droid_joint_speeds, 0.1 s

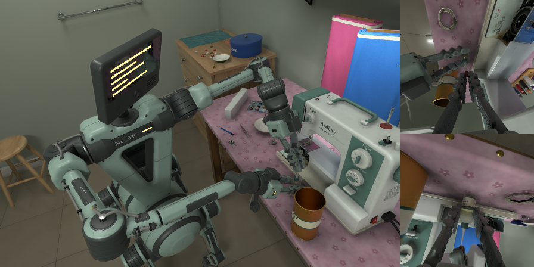R joints 91 -3 -101 87 -107 24 -158, 490 357 793, 15 83 -54, -98 18 0, 29. L joints 133 84 -112 126 -94 85 -134, 489 361 882, 45 4 -89, -8 100 0, 6. Torso joints 224. Camera 814 -122 1445, -71 37 -60, 55 82 -14

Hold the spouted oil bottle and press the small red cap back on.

[0.00, -0.01, 0.00, -0.01, 0.02, 0.00, -0.02, 0.76, -0.06, 0.02, -0.03, 0.02, -0.05, -0.06, 0.01, 1.00, 0.000]
